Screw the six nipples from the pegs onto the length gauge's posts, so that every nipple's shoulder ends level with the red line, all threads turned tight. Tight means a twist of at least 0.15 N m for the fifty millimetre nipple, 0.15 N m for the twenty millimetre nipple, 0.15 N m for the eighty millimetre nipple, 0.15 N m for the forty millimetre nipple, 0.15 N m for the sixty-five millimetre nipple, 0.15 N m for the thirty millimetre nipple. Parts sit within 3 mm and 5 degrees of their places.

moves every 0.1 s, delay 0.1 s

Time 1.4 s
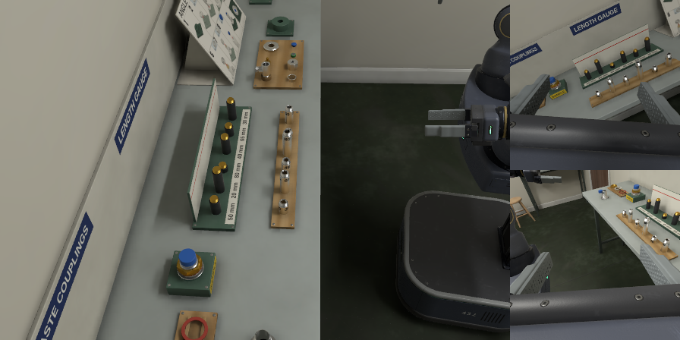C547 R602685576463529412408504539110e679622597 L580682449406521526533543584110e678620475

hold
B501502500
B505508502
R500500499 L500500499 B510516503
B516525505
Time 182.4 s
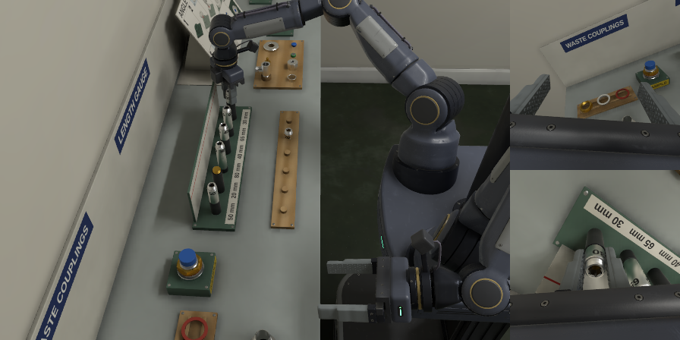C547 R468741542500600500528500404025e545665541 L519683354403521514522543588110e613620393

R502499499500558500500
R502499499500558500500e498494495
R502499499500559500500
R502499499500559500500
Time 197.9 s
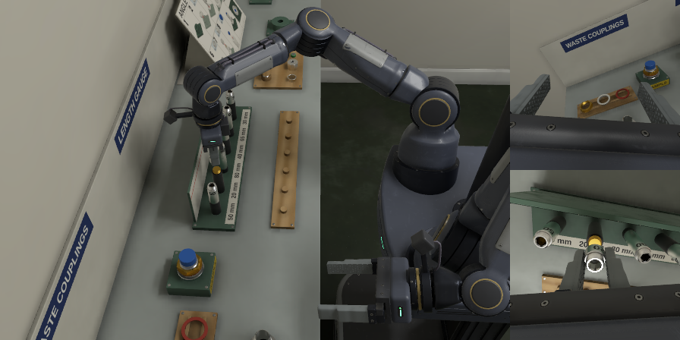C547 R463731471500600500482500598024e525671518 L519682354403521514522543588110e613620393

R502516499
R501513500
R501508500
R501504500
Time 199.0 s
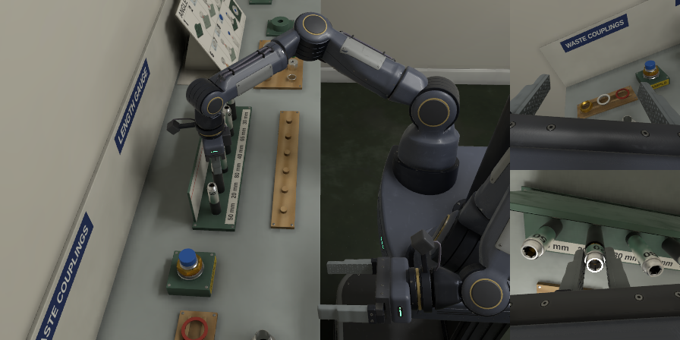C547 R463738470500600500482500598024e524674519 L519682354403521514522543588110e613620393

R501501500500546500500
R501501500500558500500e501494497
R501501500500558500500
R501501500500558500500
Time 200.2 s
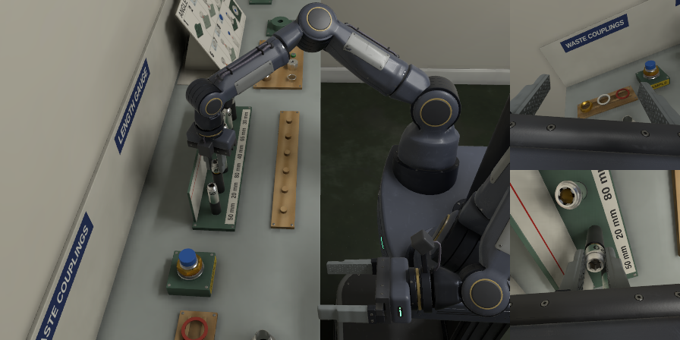C547 R462738470500600500586500448024e526664513 L519682354403521514522543588110e613620393

R503501501500559499500
R503501501500558499500
R503501500500559499500
R503501500500559499500e502492493
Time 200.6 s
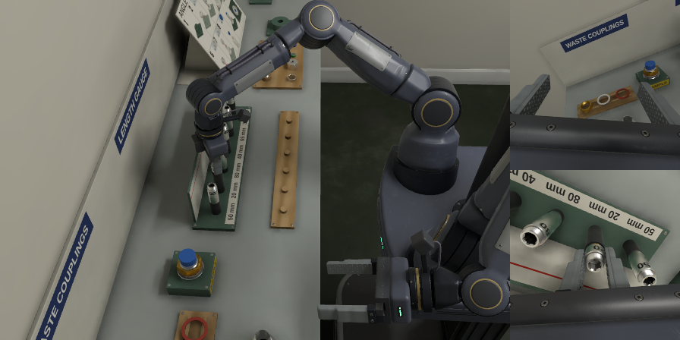C547 R462738470499600500508500400024e527660510 L519682354403521514522543588110e613620393

R503501500500559499500
R503501500500559499500
R503501500500559500500e502493492
R503501499500558500500
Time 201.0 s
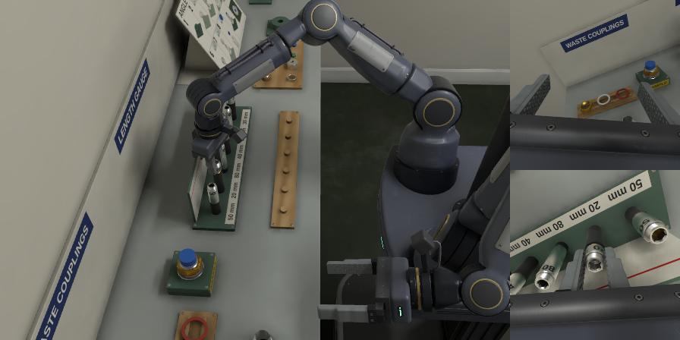C547 R462738471500600500440500420024e528657507 L519682354403521514522543588110e613620393

R503501499499559500500
R503501499499559500500
R503501499499557500500
R502501499500558500500e502495490
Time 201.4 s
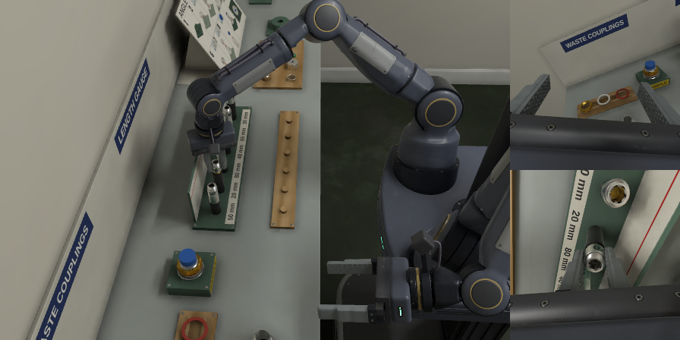C547 R463738471500600500400500491024e529653503 L519682354403521514522543588110e613620393

R502501499500556500513
R502501499500537500500
R502501499500513500500
R502501499500481500500
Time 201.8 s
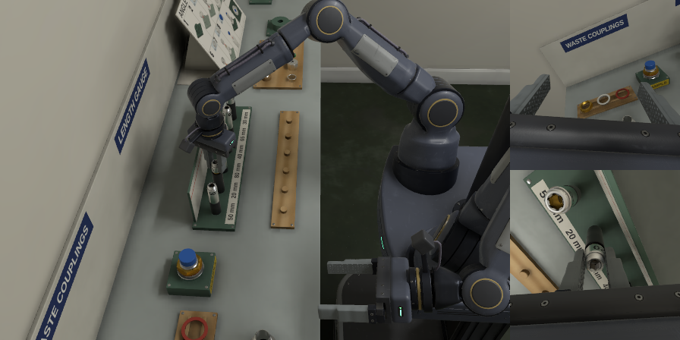C547 R463738471500600500415500552028e530651500 L519682354403521514522543588110e613620393

R501500499500456500500
R501499500500444500500e497508512
R501499500500441500500
R501499500500441500500
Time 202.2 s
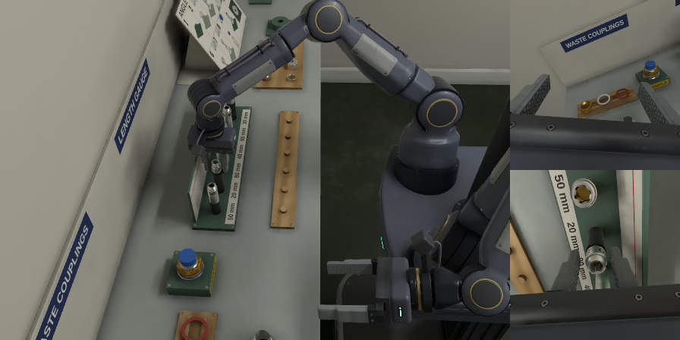C547 R463738470500600500400500495037e529654504 L519682354403521514522543588110e613620393

R500499500500441500500
R501499500500442500500e496511512
R501500501500442500500
R501500500500441500500
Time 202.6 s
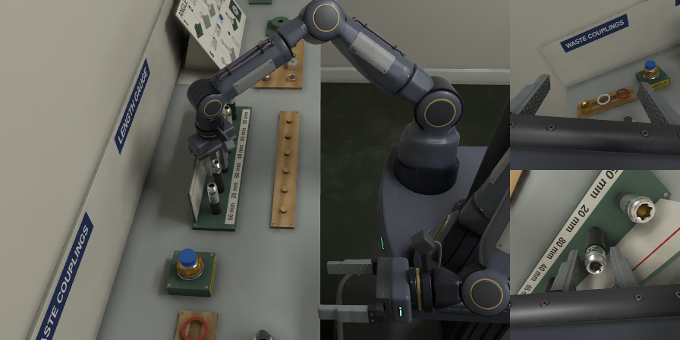C547 R463738470500600500437500422037e528658508 L519682354403521514522543588110e613620393

R501499500500445500500
R501499500500457500500
R501499500500471500500
R501499500500478500500
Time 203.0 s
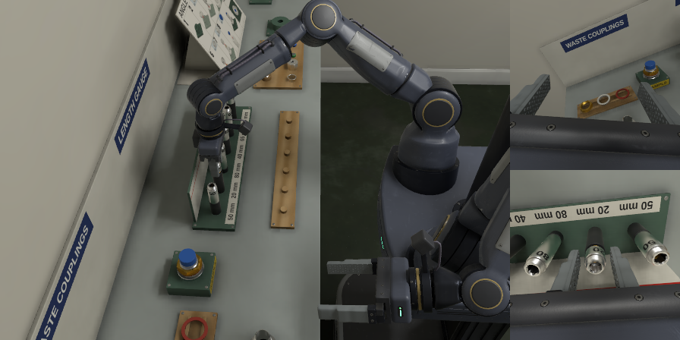C547 R463738470500600500502500400037e528660510 L519682354403521514522543588110e613620393

R501499500500481500500e498506504
R501499500500481500500
R501500500500479500500
R501499500500466500500
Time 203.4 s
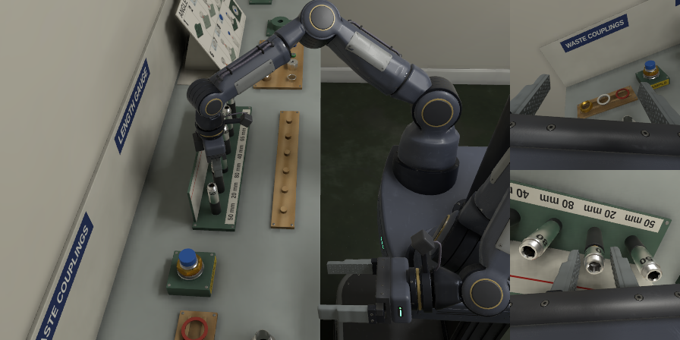C547 R463738470500600500534500406037e527662512 L519682354403521514522543588110e613620393

R501499500500452500500
R501499500500444500500e496511506
R500500500500442500500
R500499500500441500500
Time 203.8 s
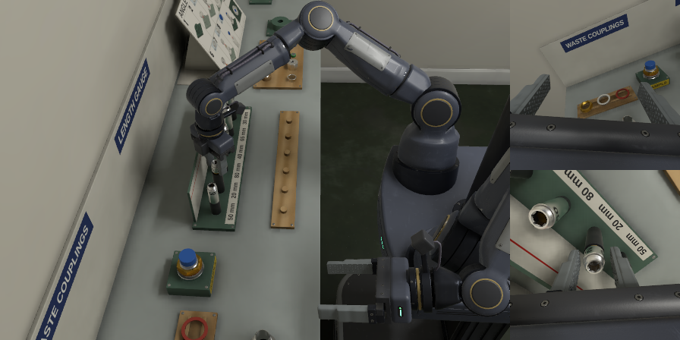C547 R463738470500600500583499445037e526665514 L519682354403521514522543588110e613620393

R501499500500440501500
R501499500500441501500e498509506
R501499500500442500500
R501500501500441500500
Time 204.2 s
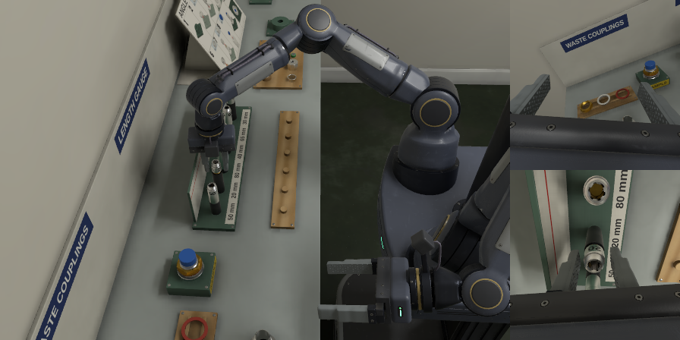C547 R463738470500600500594500535037e525669516 L519682354403521514522543588110e613620393

R501500500500441500500e497510504
R501499500500441500500
R501499500500441500500
R501499500500441500500e498510503
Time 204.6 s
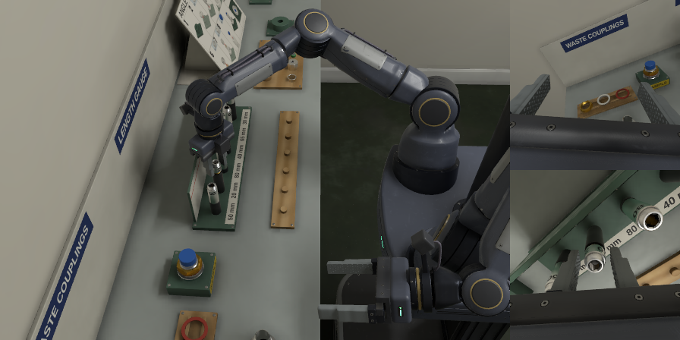C547 R463738470501600500546500589037e525672518 L519682354403521514522543588110e613620393

R501499500500445501480
R501499500500463501500
R501499500500484500500
R501500500500495500500
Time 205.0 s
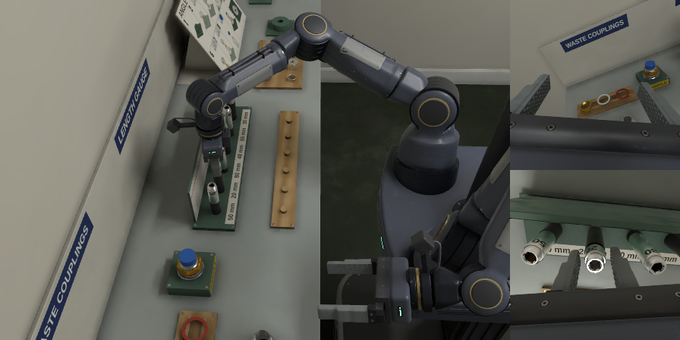C547 R463738470500600500484500599026e524674519 L519682354403521514522543588110e613620393

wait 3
R501500500500500500504
hold
hold
R501500500500524500500
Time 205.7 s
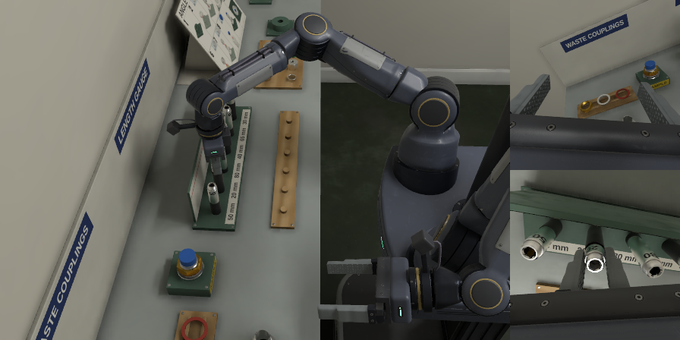C547 R463738470500600500482500598024e524674519 L519682354403521514522543588110e613620393

R501500500500547500500e500497498
R501500500500557500500
R501500500500559500500
R501500500500559500500
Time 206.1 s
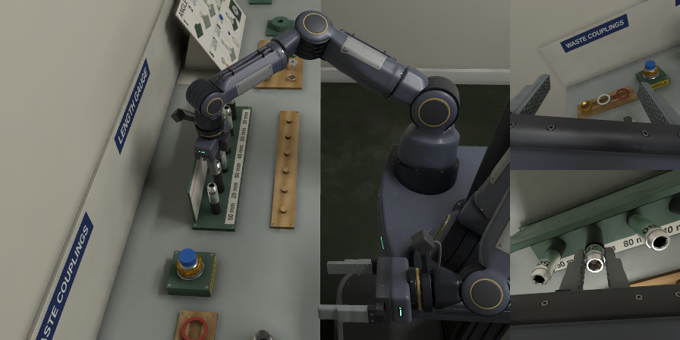C547 R463738470500600500552500586024e525671518 L519682354403521514522543588110e613620393

R501500500500559500500e501494496
R501500500500558500500
R501500500500559500500
R501500500500559500500
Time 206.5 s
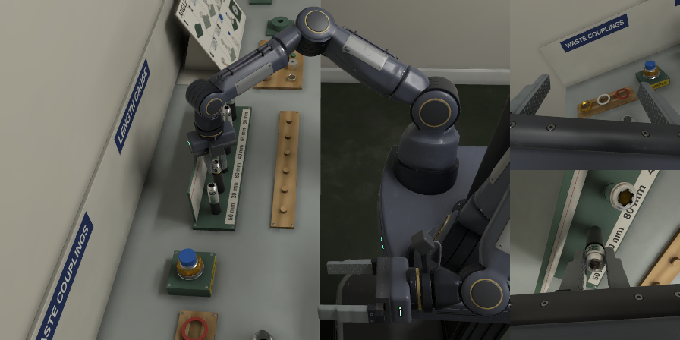C547 R463738470500600500600500507024e525668516 L519682354403521514522543588110e613620393

R501500500500558500500e501493496
R501500501500557500500
R502500501500559500500
R502500500500560500500e502492494
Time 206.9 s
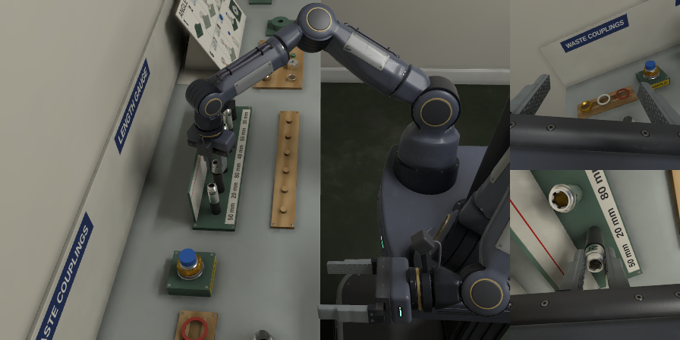C547 R462738470500600500580500440024e526664513 L519682354403521514522543588110e613620393

R502500500500560500500
R502500500500559500500
R502500500500557500500e502492493
R502500500500558500500
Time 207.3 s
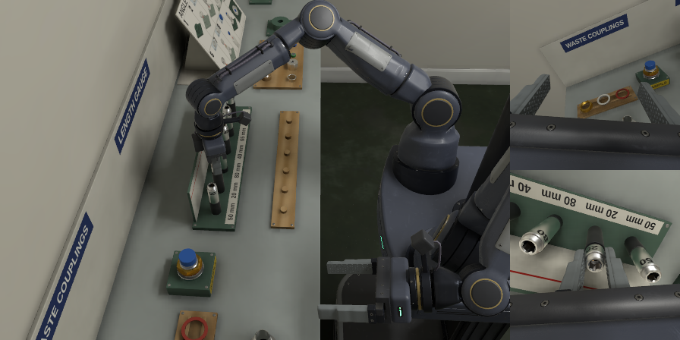C547 R462738470500600500499500400024e527661511 L519683354403521514522543588110e613620393

R502500500500559500500
R502500500500559500500e502492492
R502500499500559500500
R502500499500560500500
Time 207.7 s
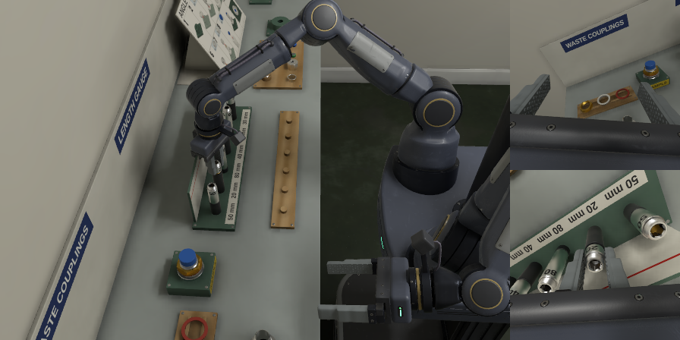C547 R462738471500600500432500427024e528657507 L519682354403521514522543588110e613620393

R502500499500559500500
R502500499500557500500e502494491
R502500499500558500500
R502500499500559500500
